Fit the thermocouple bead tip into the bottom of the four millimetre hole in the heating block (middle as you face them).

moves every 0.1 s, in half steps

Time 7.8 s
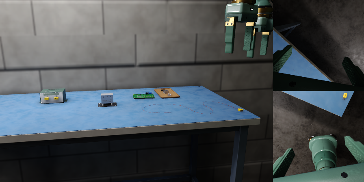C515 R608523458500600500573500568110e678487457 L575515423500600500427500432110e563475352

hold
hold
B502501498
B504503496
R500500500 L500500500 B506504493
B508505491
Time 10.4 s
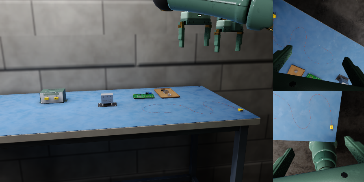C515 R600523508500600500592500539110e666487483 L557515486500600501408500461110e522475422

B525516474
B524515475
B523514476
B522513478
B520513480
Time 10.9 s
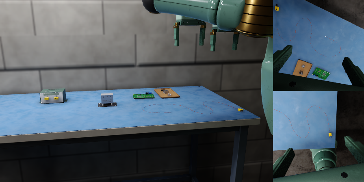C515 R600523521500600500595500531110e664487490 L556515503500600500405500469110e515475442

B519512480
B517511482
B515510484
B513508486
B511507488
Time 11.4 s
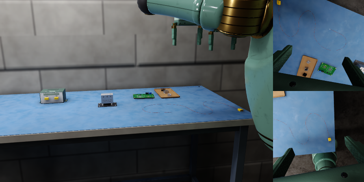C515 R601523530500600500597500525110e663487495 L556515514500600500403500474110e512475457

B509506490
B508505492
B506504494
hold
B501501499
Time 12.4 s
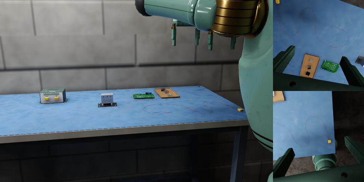C515 R602523533500600500597500523110e663487497 L555517517500600500401500483084e510475463

L456546477500544500460
L447558474500556500461
L447566472500562500500
L447572472500564500500
L451576473500564500500
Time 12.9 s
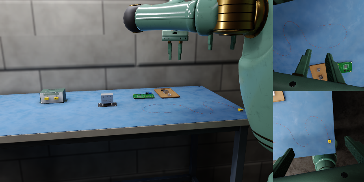C515 R602523533500600500597500523110e663487497 L541534511500600501406500533031e500490454

L455578475500564500500
L460582478500564500500
L462584480500564500500
L469586483500564500500
L473588484500564500500
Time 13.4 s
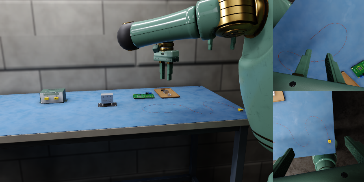C515 R602523533500600500597500523110e663487497 L532554506501600500435501576031e495504444

L477590485500564500500
L482590487502564502500e504554475
L488592490502564502500
L493588493502560500500
L495576495500544500500
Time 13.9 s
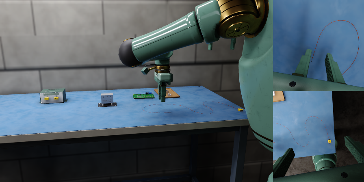C515 R602523533500600500597500523110e663487497 L528578504500600500486500599031e496517438

L497560496500524500500
L502534498
L502512498
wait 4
L500498500
hold
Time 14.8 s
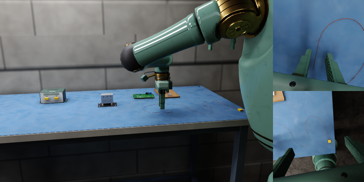C515 R602523533500600500597500523110e663487497 L528586503500600500496500600031e497521438

hold
L497514494502498500478
L494528491502496500500
L497526492500496502500
L500516498
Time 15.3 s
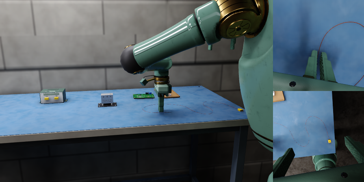C515 R602523533500600500597500523110e663487497 L527590502500600500494500600008e497522436

L502510498
L500508498
hold
hold
L502500500
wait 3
L502502500
L500504500
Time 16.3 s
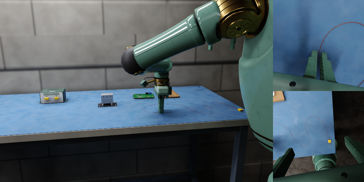C515 R602523533500600500597500523110e663487497 L527592502499600500494500600008e498523436

L500506500
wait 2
L502502500
L502500500500500500497
L502498500
hold
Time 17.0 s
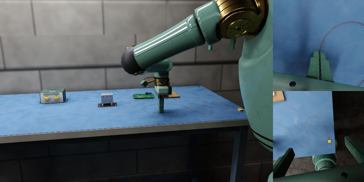C515 R602523533500600500597500523110e663487497 L527592502500600500494500600001e498523437

hold
hold
hold
L500486498
L500472498
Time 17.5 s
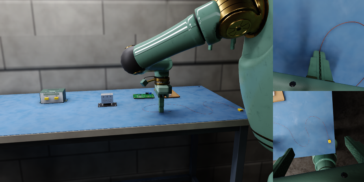C515 R602523533500600500597500523110e663487497 L527590502500600500494500600001e498523436

L500454500
L500446500
L500460500
hold
hold
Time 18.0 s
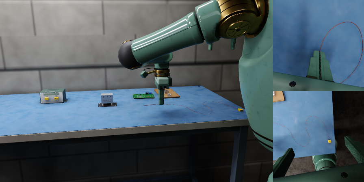C515 R602523533500600500597500523110e663487497 L527582502500600501494499600001e496519436

hold
hold
L492478501500506512500
L485458505500512524500
L473448510499514533500
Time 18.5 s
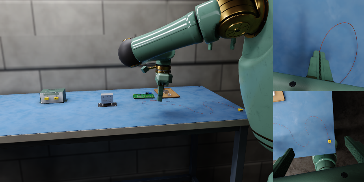C515 R602523533500600500597500523110e663487497 L525576503489599501500499600001e496517438

L464450514500516535500
L454454518502516536500
L451458520502516536500
L449462522504516536500
L447466525504518538500
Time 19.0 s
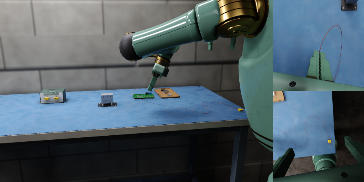C515 R602523533500600500597500523110e663487497 L514566507462592505512499599001e496513442

L445468525506518538500
L443470525508516535500
L441472526510516535500
L442474528510516535500
L442476528510516535500
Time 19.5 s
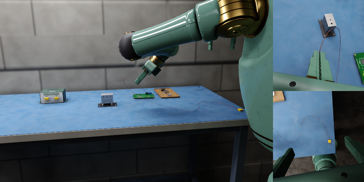C515 R602523533500600500597500523110e663487497 L497558515434573520529500596001e496512442

L444478527512516535500
L442480530514518534500
L444482529514518534500
L444484529516518534500
L444486529516518534500
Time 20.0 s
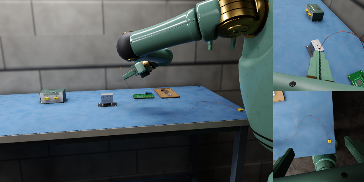C515 R602523533500600500597500523110e663487497 L484554522421550536541500591001e494512439

L444488529517518532500
L444490529519518531500
L446492529519518531500
L446496529519518531500
L450502526521518529500
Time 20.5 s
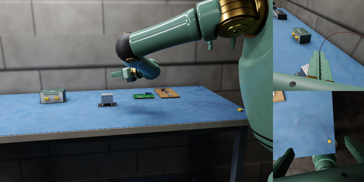C515 R602523533500600500597500523110e663487497 L468551531418516555555500583001e494513437

L454510526521518527500
L463524520515512520500
L474532512510508511500
L486524504505504503500
hold
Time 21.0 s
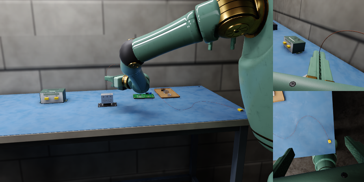C515 R602523533500600500597500523110e663487497 L460556535421500562562500579002e497518439

hold
L502500500
hold
hold
hold
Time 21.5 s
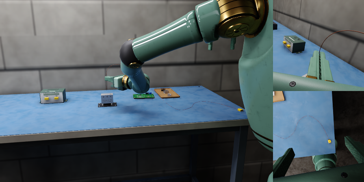C515 R602523533500600500597500523110e663487497 L461557535421500562562500579001e497518439

hold
hold
hold
hold
hold
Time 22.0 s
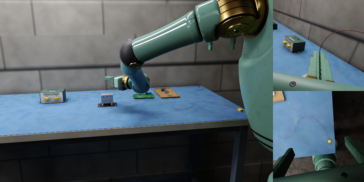C515 R602523533500600500597500523110e663487497 L461557535421500562562500579001e497518439

hold
hold
hold
hold
hold
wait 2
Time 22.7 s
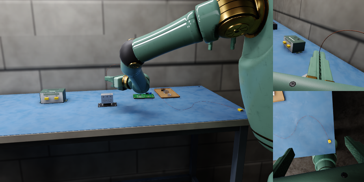C515 R602523533500600500597500523110e663487497 L461557535421500562562500579002e497518439

hold
hold
hold
hold
hold
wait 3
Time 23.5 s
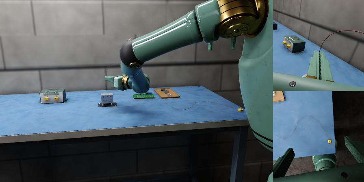C515 R602523533500600500597500523110e663487497 L461557535421500562562500579002e497518439

hold
hold
hold
hold
hold
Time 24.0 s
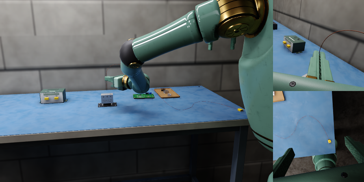C515 R602523533500600500597500523110e663487497 L461557535421500562562500579002e497518439

hold
hold
hold
hold
hold
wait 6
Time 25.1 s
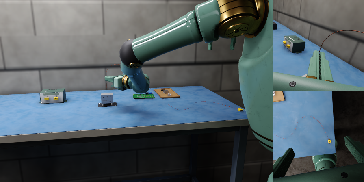C515 R602523533500600500597500523110e663487497 L461557535421500562562500579002e497518439

hold
hold
hold
hold
hold
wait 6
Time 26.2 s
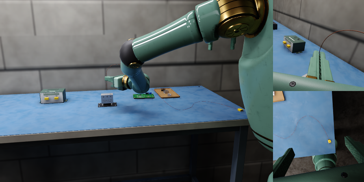C515 R602523533500600500597500523110e663487497 L461557535421500562562500579002e497518439

hold
hold
hold
hold
hold
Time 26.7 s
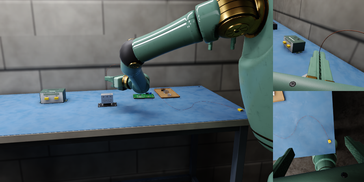C515 R602523533500600500597500523110e663487497 L461557535421500562562500579002e497518439

hold
hold
hold
hold
hold
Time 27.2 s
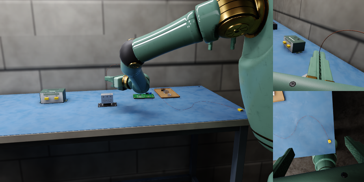C515 R602523533500600500597500523110e663487497 L461557535421500562562500579002e497518439

L499506496
L501512492
L500516490e500502502
L501514492
L499508494
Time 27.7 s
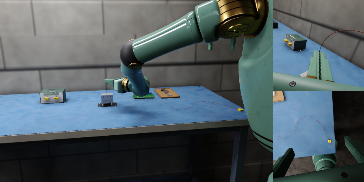C515 R602523533500600500597500523110e663487497 L461560533421500562562500579001e497518440

hold
hold
hold
hold
hold
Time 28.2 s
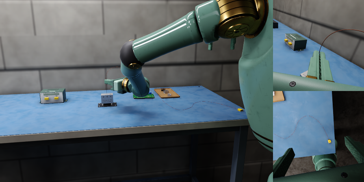C515 R602523533500600500597500523110e663487497 L460560533421500562562500579002e497519439

L502498500
hold
hold
hold
hold
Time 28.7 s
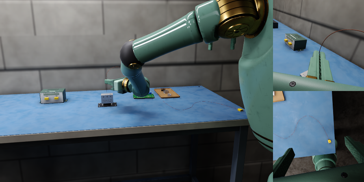C515 R602523533500600500597500523110e663487497 L461560533421500562562500579002e497519439

hold
hold
hold
hold
hold
hold
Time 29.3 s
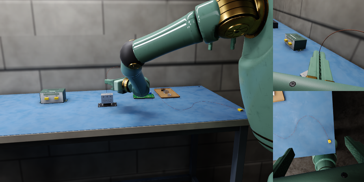C515 R602523533500600500597500523110e663487497 L461560533421500562562500579002e497519439

hold
hold
hold
hold
hold
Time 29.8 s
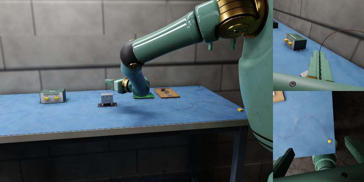C515 R602523533500600500597500523110e663487497 L461560533421500562562500579001e497519439

hold
hold
hold
hold
hold
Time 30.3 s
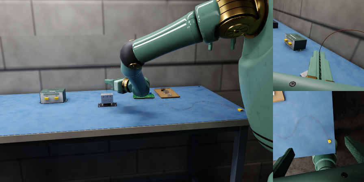C515 R602523533500600500597500523110e663487497 L461560533421500562562500579001e497519439

hold
hold
hold
hold
hold
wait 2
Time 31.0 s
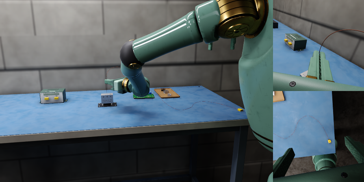C515 R602523533500600500597500523110e663487497 L461560533421500562562500579002e497519439

hold
hold
hold
hold
hold
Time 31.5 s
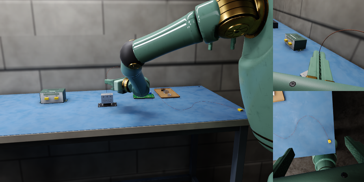C515 R602523533500600500597500523110e663487497 L461560533421500562562500579001e497519439

hold
hold
L500500500
L500502500
L502506500
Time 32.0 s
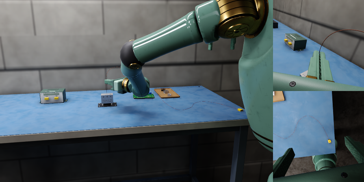C515 R602523533500600500597500523110e663487497 L461560533421500562562500579002e497519440

L502508500
L500512500
L500514498
L500518498
L502520500
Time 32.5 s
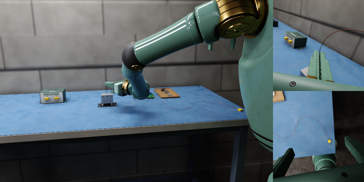C515 R602523533500600500597500523110e663487497 L461564533421500562562500579002e499521441

L502520500
L500520500
L500518500
L500516498
L502512498
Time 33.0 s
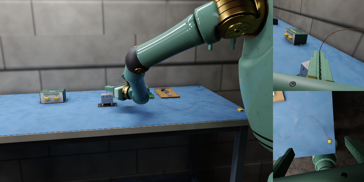C515 R602523533500600500597500523110e663487497 L461569534421500562562500579001e501524442

L502508498
L502504500
hold
hold
hold
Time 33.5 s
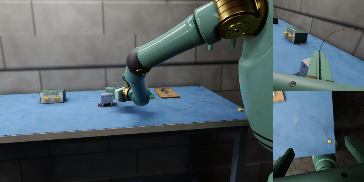C515 R602523533500600500597500523110e663487497 L461570534421500562562500579002e502525443

L500498498500500500513
hold
hold
hold
L506498497
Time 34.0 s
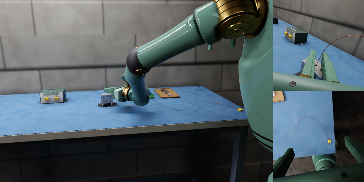C515 R602523533500600500597500523110e663487497 L461570533421500562562500579015e502525443

L513498490
L525498480
L538496470
L550486459
L559474452
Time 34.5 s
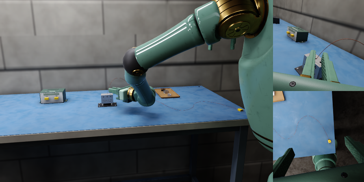C515 R602523533500600500597500523110e663487497 L468569528422501562562500578015e499524438

L559458452
L556440457e475474468
L545432464500500502540
L532436475500500502540
L519454483500500502540
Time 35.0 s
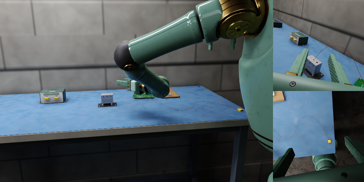C515 R602523533500600500597500523110e663487497 L481556517422501562562500578055e493518429

L509476492502498502540
L502494498502498500540
L500498500500500500520
hold
hold
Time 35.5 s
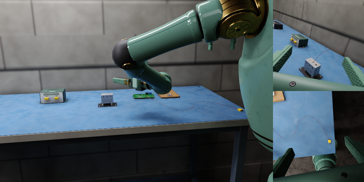C515 R602523533500600500597500523110e663487497 L482553516421500562562500579110e492517428

hold
hold
hold
hold
hold
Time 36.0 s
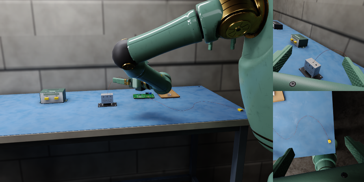C515 R602523533500600500597500523110e663487497 L482553516421500562562500579110e492517428

hold
hold
hold
hold
hold
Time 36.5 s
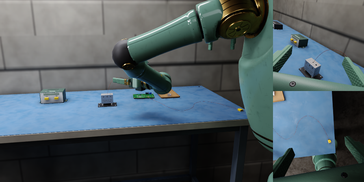C515 R602523533500600500597500523110e663487497 L482553516421500562562500579110e492517428

hold
hold
hold
hold
hold
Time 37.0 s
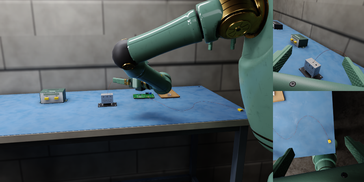C515 R602523533500600500597500523110e663487497 L482553516421500562562500579110e492517428

done
